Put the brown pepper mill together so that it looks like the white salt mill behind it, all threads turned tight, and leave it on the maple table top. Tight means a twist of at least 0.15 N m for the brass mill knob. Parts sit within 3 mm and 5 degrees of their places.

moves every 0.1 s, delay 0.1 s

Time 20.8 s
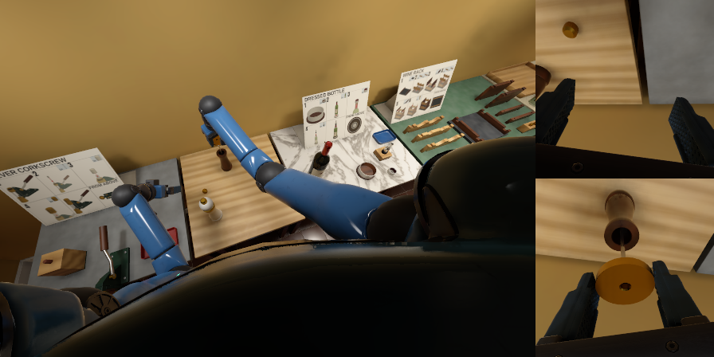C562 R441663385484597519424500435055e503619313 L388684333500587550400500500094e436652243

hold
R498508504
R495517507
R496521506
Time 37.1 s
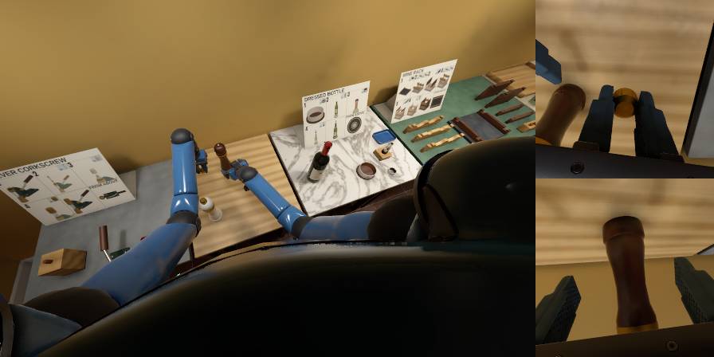C562 R451702374451565558423500436094e531649280 L422683361500600500402500480024e436636284

L515460523500493500500
L518466527500492500500
L521473532500491500500
L524484536500490499500
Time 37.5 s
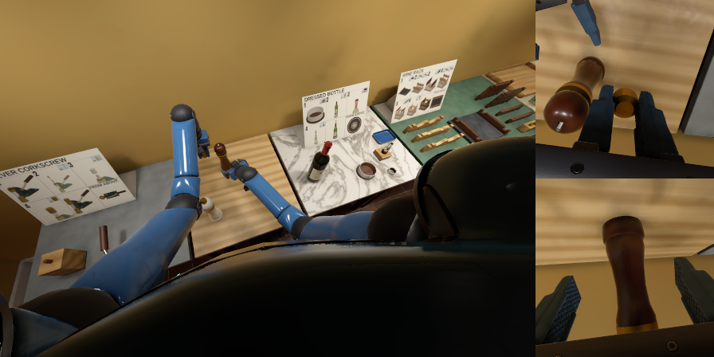C562 R451701374451565559423500436094e531649280 L428668370500600500404500470024e437629293

L524494536500490499500
L519499528501493500500
L513499519501495500500
L506500509501497500500
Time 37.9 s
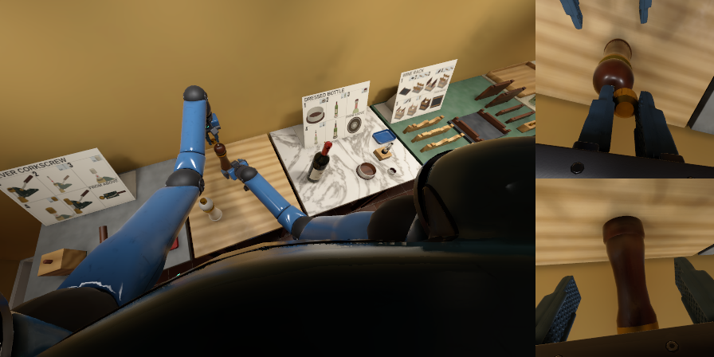C562 R451702374451565558423500436094e531649279 L438664385500600499409500458024e441615306

hold
hold
hold
R495500505502500503476 L500500500500478500500
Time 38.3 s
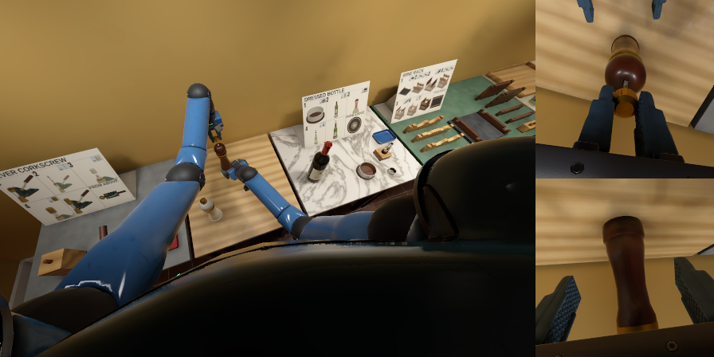C562 R451701374451565558423500436094e531649280 L439664387500600500411500455024e442613308

R490501512505500505500 L500499500499455500500
R485502518508500506500 L500499500500448499500
R481501522508500507500 L500500500500448499500
R480501522506500505500 L500500500500447500500
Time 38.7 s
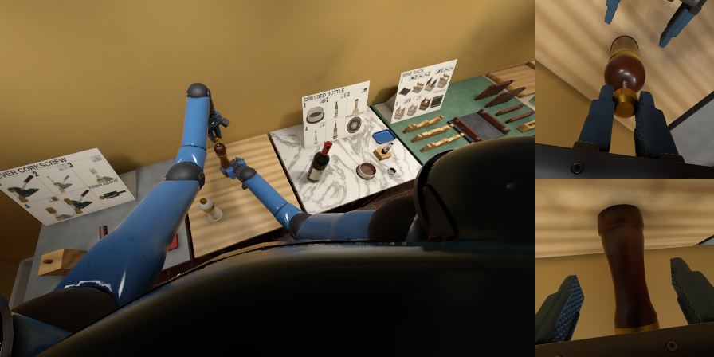C562 R447702379447557563423500436080e528648283 L439664387500600500447500415024e442612308

R482501520504500503500 L500499500500447500500
R485501516 L500500500500448500500
R490501512500500500460 L500500499500448500500
R495500506500500500460 L500499499500447500500
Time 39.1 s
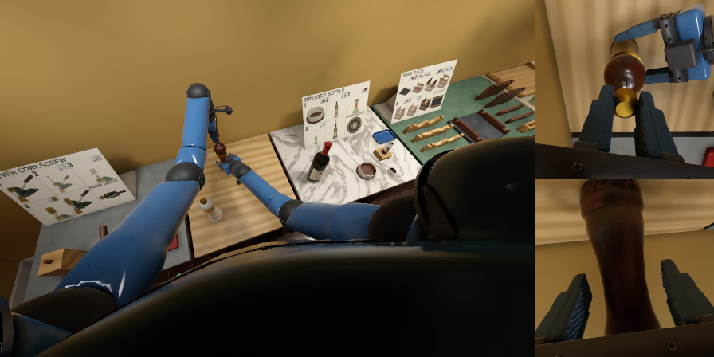C562 R439703388444550566424500436063e519641295 L439664387500600500534500406024e442612308

R499499501500500500460 L501499499500447500500
R500499499500500500490 L501499500500447500500
R500499500500500500490 L500499500500451500500
R500499500500500500490 L500499500500470500500
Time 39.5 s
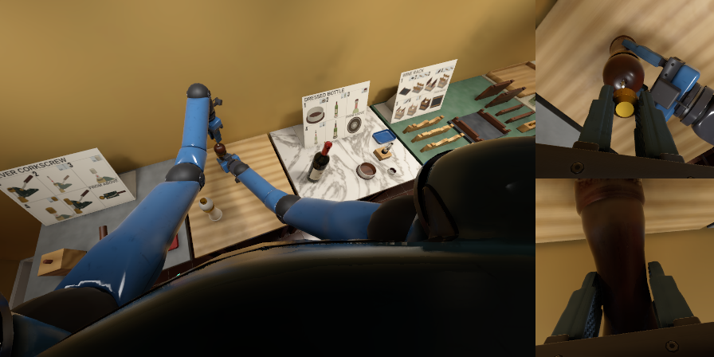C562 R438703389444550566424500436047e518640295 L439664387500600500587500451024e442612308

L500500499500490500500
L500500499
hold
hold
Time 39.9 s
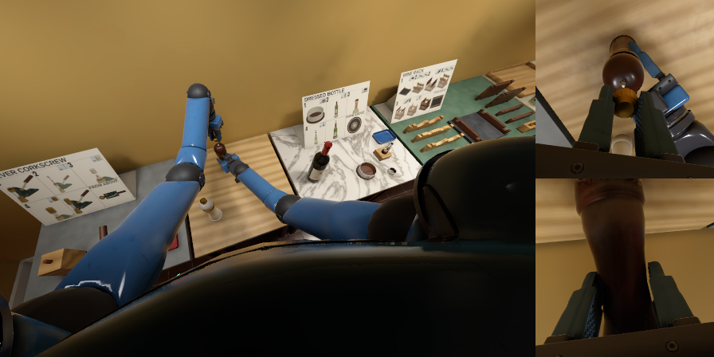C562 R438703389444550566424499436046e518640295 L439664387500600500597500476024e442613308

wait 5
R500500499 L499508500500499500500
R500502499 L498516500
L499516500
L500513500
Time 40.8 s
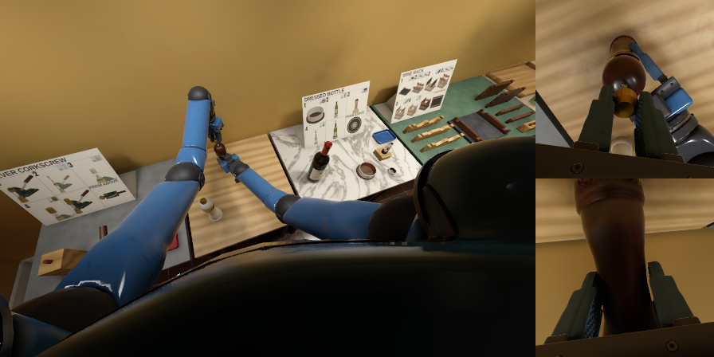C562 R437703389444549566423499436046e517640296 L439668388500600500597500477024e441613308

L500512500
L499510500
L499506500
hold
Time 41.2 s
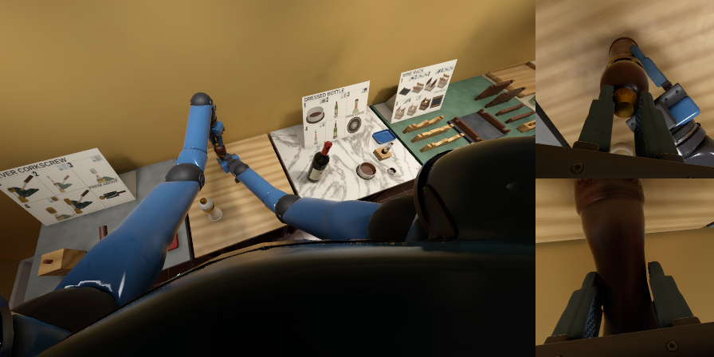C562 R437703389444549566423499436046e518640296 L439673388500600500597500477024e441613308

hold
L500501500500523500500
L500501500500546501500
L500501500500553501500
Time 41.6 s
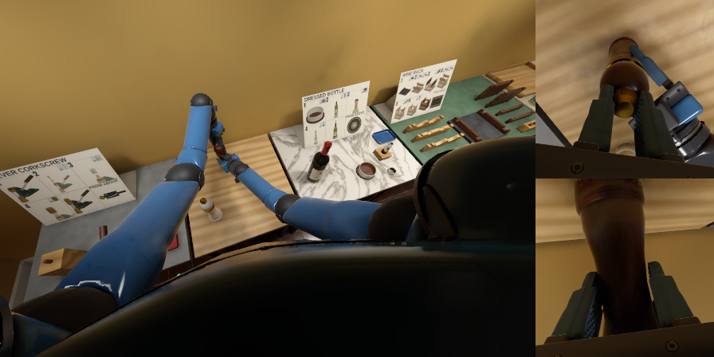C562 R437703390444549566423499436046e517640296 L439673388500600500593500464024e441613308

L499501500500554500500
L499501500500554500500
L500501500500554500500
L500501500500554500500
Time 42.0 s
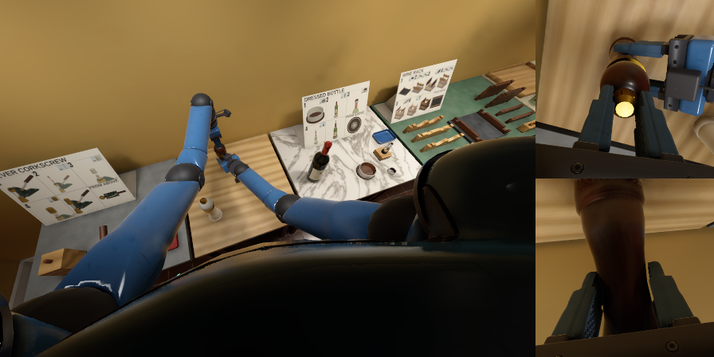C562 R437703390444549566423499436046e517640296 L439673388500600500537500407024e441613308

L500501500500554500500
L500501500500554500500
L499501500500554500500
L499501500500553500500
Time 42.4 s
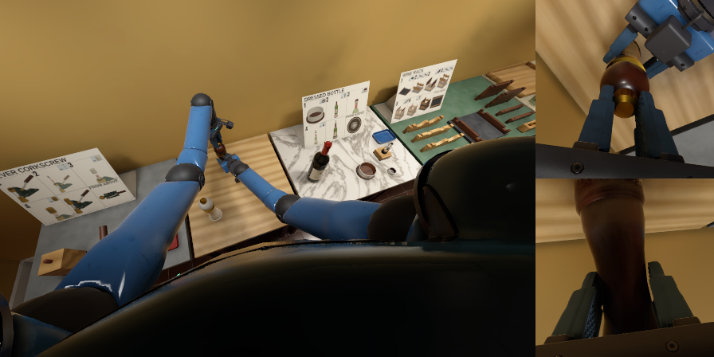C562 R437703389444549566423499436046e517640296 L439673388500600500457500410024e442613308

L500501500500553500500
L500501500500554500500
L500501500500554500500
L500501500500554500500
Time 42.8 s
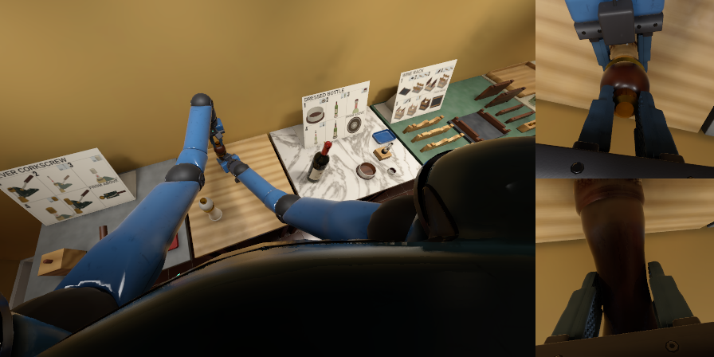C562 R437703389444549566423499436046e517640296 L439673388500600500405500470024e441613308

L500501500500554500500
L500501500500553500500
L500501500500554500500
L500501500500554500500
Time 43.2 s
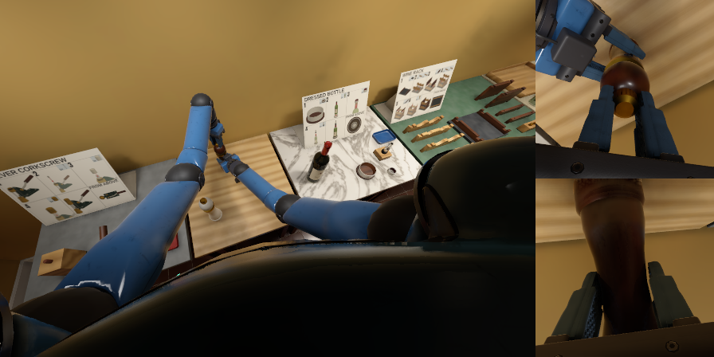C562 R437703389444549566423499436046e517640296 L439673388500600500413500549024e441613308

L500501500500554500500
L500500500500554500500
L500500500500553500500
L500500500500553500500
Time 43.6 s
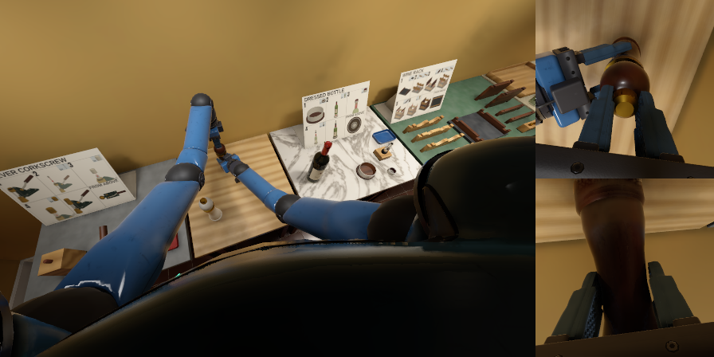C562 R437703389444549566423499436046e518640296 L439673388500600500488500599024e442613308

L500500500500554500500
L500500500500554500500
L500500500500553500512
L500500500500553500500
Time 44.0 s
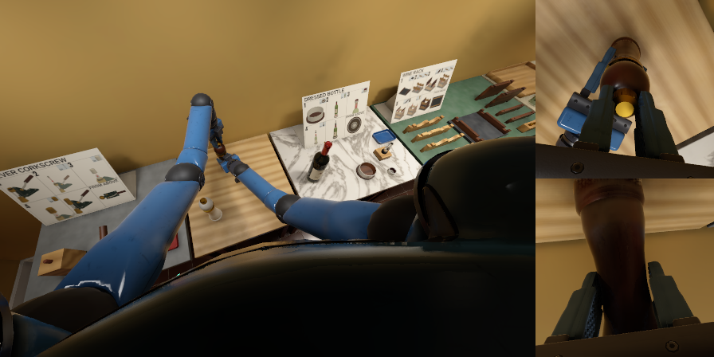C562 R437703389444549566423499436046e518640296 L439673388500600500557500582024e442612308

L500500500500550500500
L499500500500531500500
L499500500500510500500
hold
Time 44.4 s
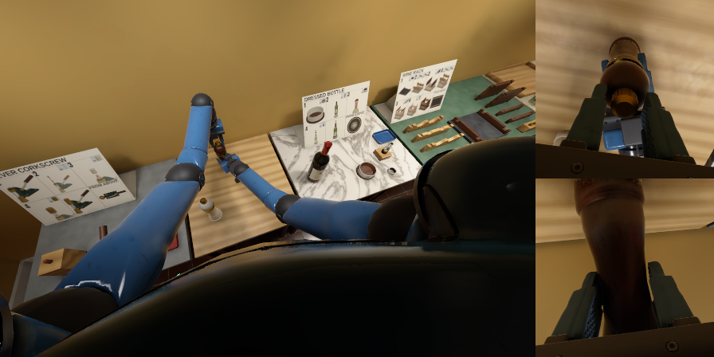C562 R437703389444549566423499436046e518640296 L439673388500600500596500529036e442612308

L500500500
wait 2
L500500500500477500500
L500500500500454500500
L500500500500447500500
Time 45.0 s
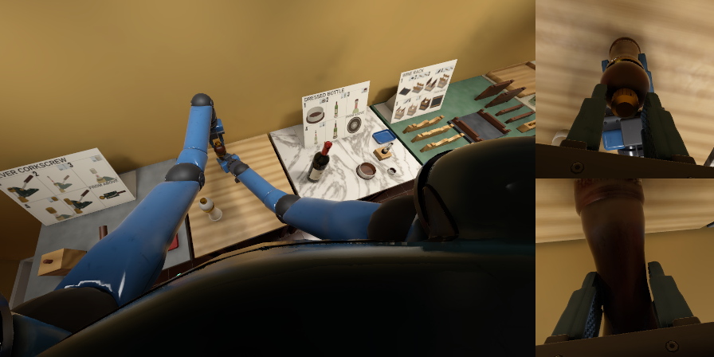C562 R437703389444549566423499436046e518640296 L439673388500600500591500542036e442612308

L500500500500447500500
L500500500500446500500
L499500500500446500500
L499500500500447500500
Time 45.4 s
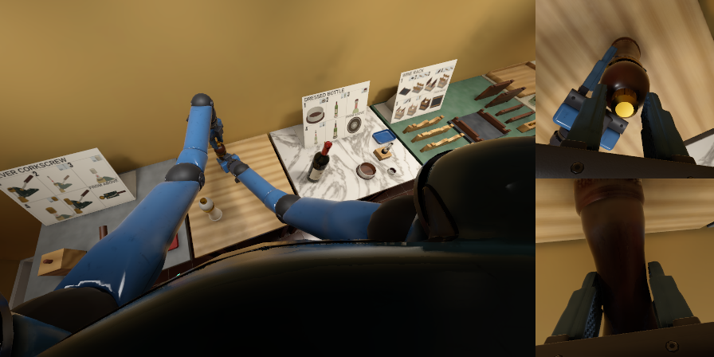C562 R437703389444549566423499436046e518640296 L439674388500600500531500595036e442613308

L500500500500447500500
L500500500500446500500
L500500500500446500500
L500500500500446500500
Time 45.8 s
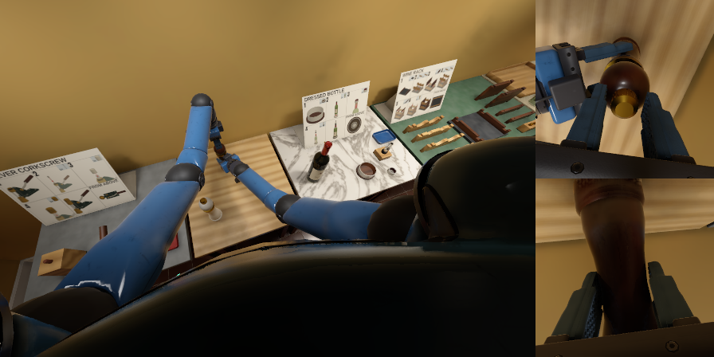C562 R437703389444549566423499436046e518640296 L439674388500600500451500587036e442613308

L500500500500447500500
L500499500500447500500
L500499500500446500500
L500500500500446500500
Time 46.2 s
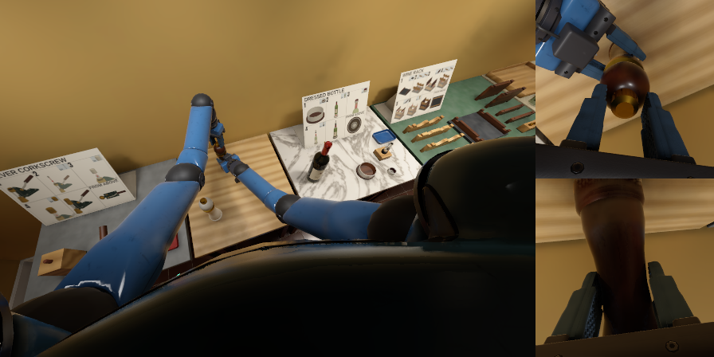C562 R437703389444549566423499436046e518640296 L439674388500600500403500523036e442613308

L500500500500447500500
L499500500500447499500
L499500500500446499500
L500500500500446500500
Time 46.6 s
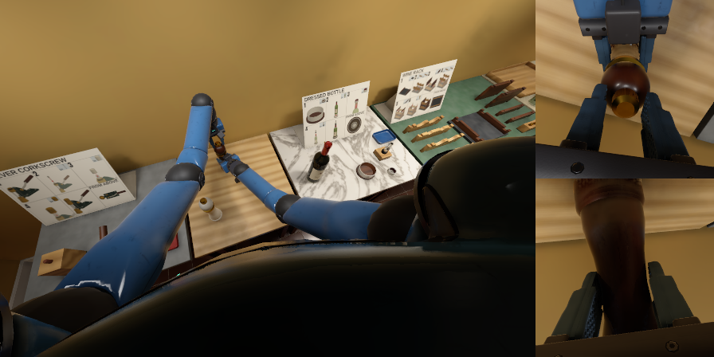C562 R437703389444549566423499436046e517640296 L439673388500600500423500436036e441612308

L500500500500446500500
L500500500500447500500
L500500500500447500500
L500500500500446500500
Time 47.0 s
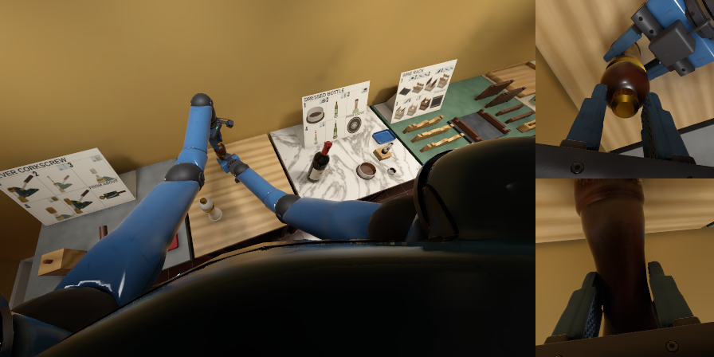C562 R437703389444549566423499436046e517640296 L439674388500600500485500401036e441612308

L500500500500446500500
L500500500500446500500
L500500500500446500464
L500500500500447500500
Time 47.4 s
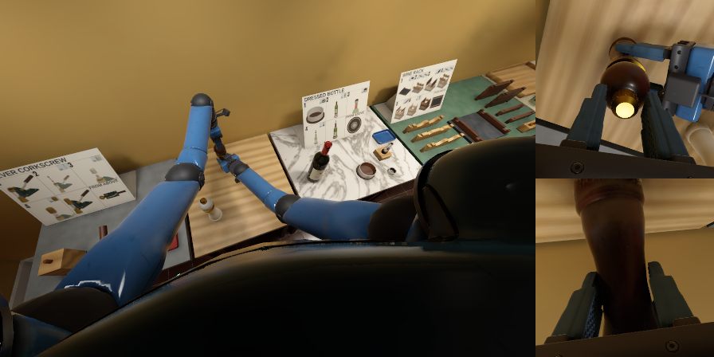C562 R437703389444549566423499436046e518640296 L439674388500600500563500422036e442612308

L499500500500450500500
L499500500500469500500
hold
hold
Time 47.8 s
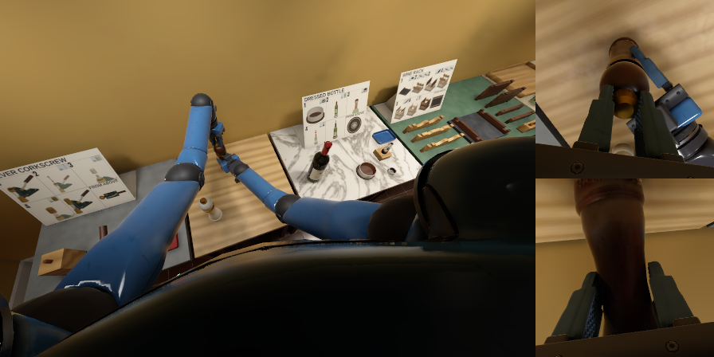C562 R437703389444549566423499436046e517640296 L439674388500600500598500480024e441612308

L500500500500500500500
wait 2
L500500500500523500500
L500500500500546500500
L500500500500553500500
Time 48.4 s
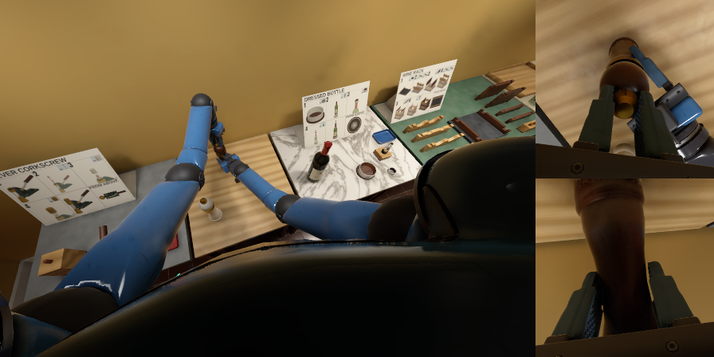C562 R437703389444549566423499436046e517640296 L439674388500600500590500456024e442612308

L500500500500553500500
L499500500500554500500
L499499500500554500500
L499499500500553500500
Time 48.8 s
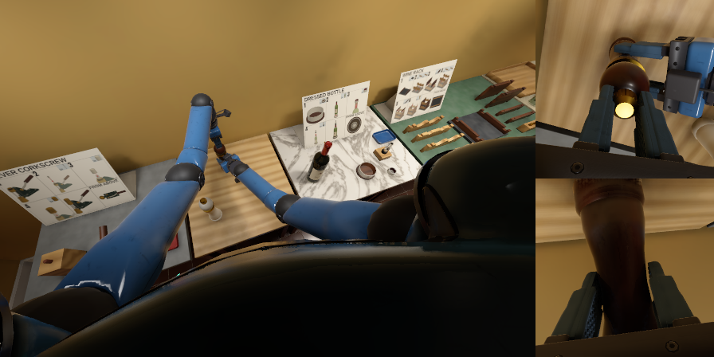C562 R437703389444549566423499436046e517640296 L439674388500600500529500404024e441612308

L500500500500553500500
L500500500500554500500
L500499500500554500500
L500499500500554500500
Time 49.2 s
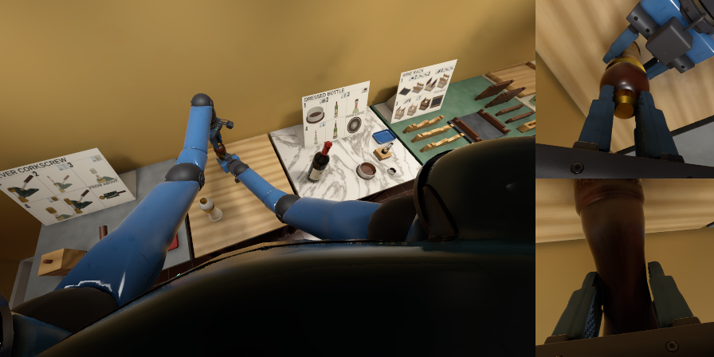C562 R437703389444549566423499436046e517640296 L439674388500600500459500409024e442613308

L500499500500554500500
L500499500500554500500
L500499500500554500500
L500499500500554500500
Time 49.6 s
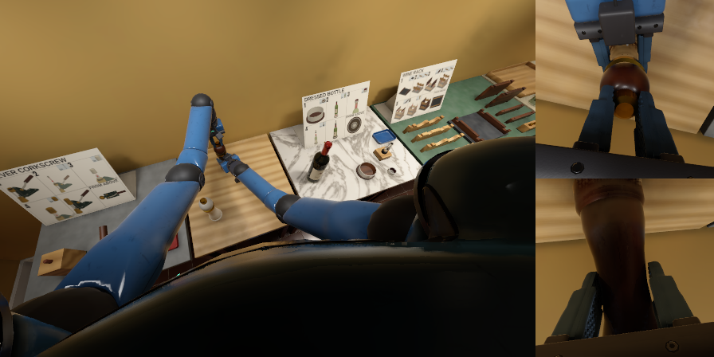C562 R437703389444549566423499436046e518640296 L439674387500600500405500469024e442613308

L500499500500553500500
L500499500500553500500
L500499500500554500500
L500499500500554500500
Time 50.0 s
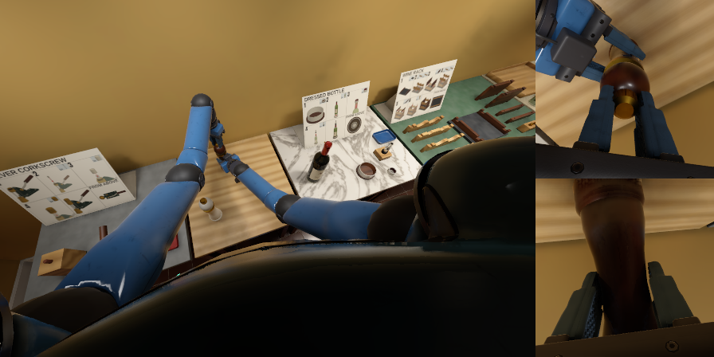C562 R437703389444549566423499436046e518640295 L439674387500600500413500549024e442613308

L500499500500554500500
L500499500500553500500
L500499500500553500500
L500499500500554500500
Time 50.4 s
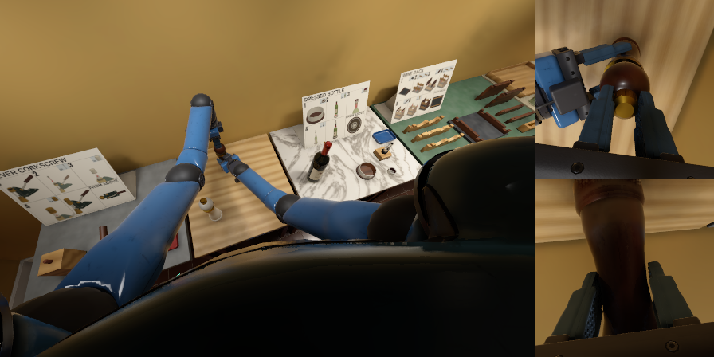C562 R437703389444549566423499436046e518640295 L439674387500600500477500597024e442613308

L500499500500554500500
L500499500500554500500
L500499500500554500512
L500499500500553500500
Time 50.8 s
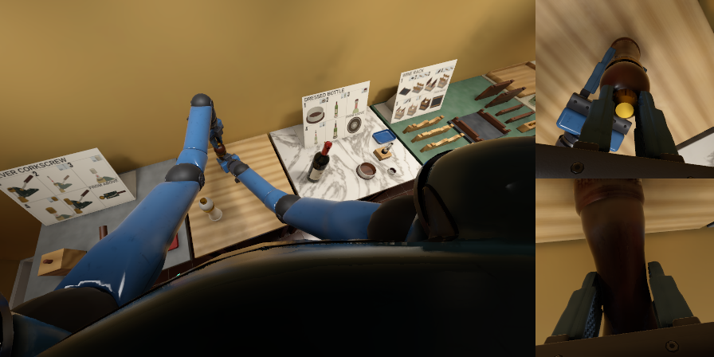C562 R437703389444549566423499436046e518640295 L439674388500600500557500583024e442613308

L500499500500550500500
L500499500500531500500
L500499500500510500500
hold
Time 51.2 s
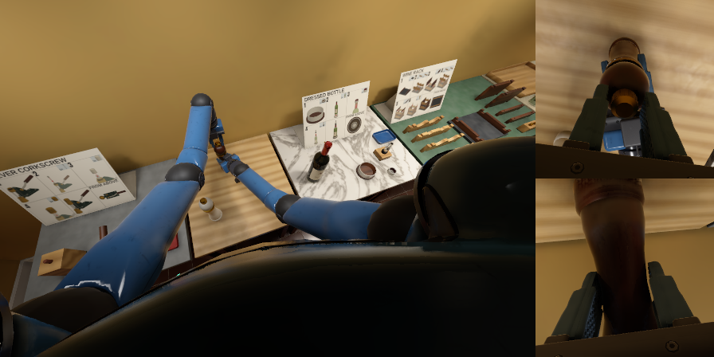C562 R437703389444549566423499436046e518640296 L439673388500600500596500529036e442612308

hold
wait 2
L500500499500477500500
L500500499500454500500
L500500500500447500500
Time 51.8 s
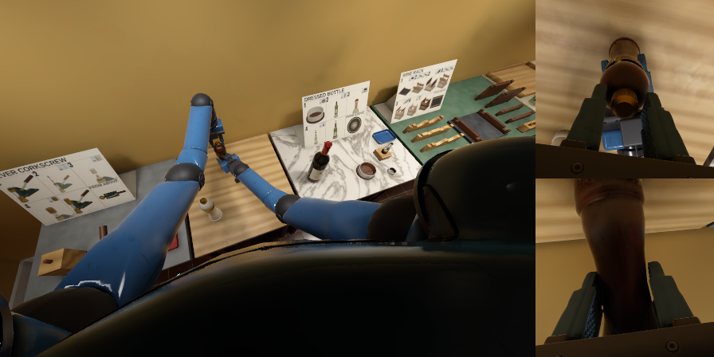C562 R437703389444549566423499436046e518640296 L439673388500600500591500542036e442613308

L500500501500447500500
L500500500500447500500
L500500500500446500500
L499500500500446500500
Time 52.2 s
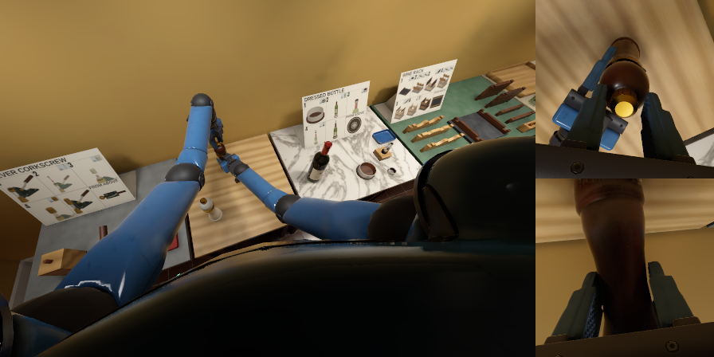C562 R437703389444549566423499436046e518640296 L439674388500600500532500595036e442613308

L499499500500446500500
L500500500500446500500
L500500500500447500500
L500499500500447500500
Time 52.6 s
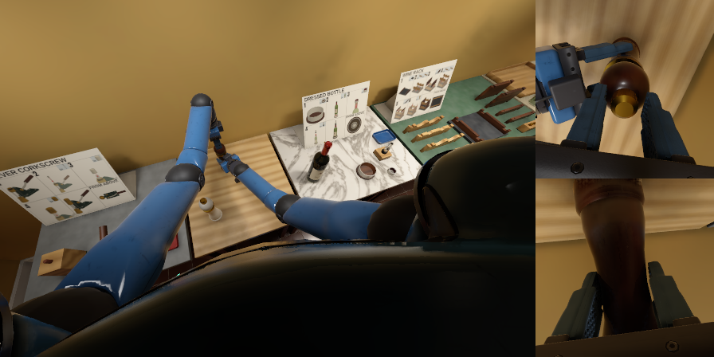C562 R437703389444549566423499436046e518640296 L439674388500600500451500587036e442613308

L500500500500446500500
L500500500500446500500
L500500500500447499500
L500500500500447499500
